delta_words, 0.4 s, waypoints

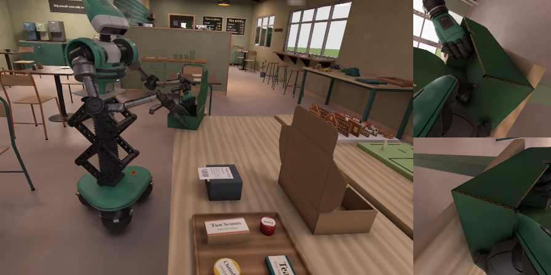R -95 485 1317, 69 66 -30, 9 34 94, 4, tips 17 43 123, 20 63 125, 4 60 124, -12 56 120, -28 61 109. L -83 480 1577, 42 89 -15, 15 9 98, 18, tips 13 -33 122, 21 -66 125, 4 -65 124, -12 -65 122, -28 -66 109. Base. Camera 1315, 2 39 92, 100 -5 0

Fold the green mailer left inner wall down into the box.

R down 11 tipaway 0 close 4t502527487i501487496m500495498r500500500l500500500 L right 2 down 1 near 1 tipaway 0 close 14t505477491i499514496m500507497r500499500l500499500 B500500500
